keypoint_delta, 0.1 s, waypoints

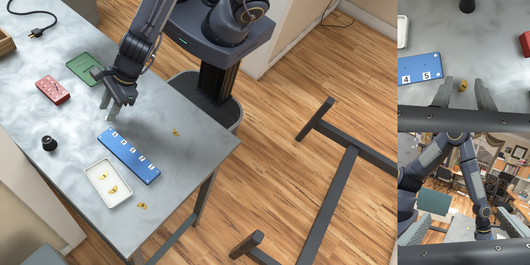R -236 469 813, 83 7 -56, -49 -40 -77, 110. L -179 756 525, -39 88 -26, -55 0 83, 36. Camera 791, 9 85 53, 99 -11 0

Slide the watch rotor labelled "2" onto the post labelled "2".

R500500500500500500500500500 L500502500
